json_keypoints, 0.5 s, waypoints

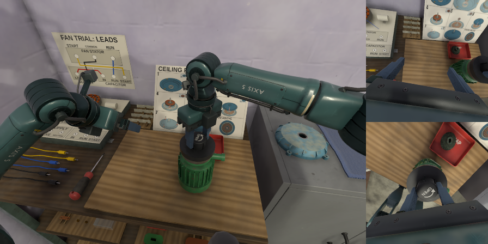R 472 47 212, -1 0 -100, 74 -67 -1, 48. L 453 276 247, 63 -9 -77, -14 -99 0, 110. Base. Head 12 40. Camera 113 17 577, 75 15 -64, 20 -98 0
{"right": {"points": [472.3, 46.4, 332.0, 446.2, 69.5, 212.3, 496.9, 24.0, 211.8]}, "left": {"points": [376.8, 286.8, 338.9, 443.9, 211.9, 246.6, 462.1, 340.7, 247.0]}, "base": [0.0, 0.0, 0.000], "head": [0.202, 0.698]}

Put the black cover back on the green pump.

{"right": {"points": [472.0, 46.3, 319.3, 449.6, 66.4, 199.5, 493.0, 26.8, 199.1]}, "left": {"points": [376.7, 286.7, 339.0, 443.8, 211.9, 246.6, 462.0, 340.6, 247.0]}, "base": [-0.2, -0.1, 0.000]}
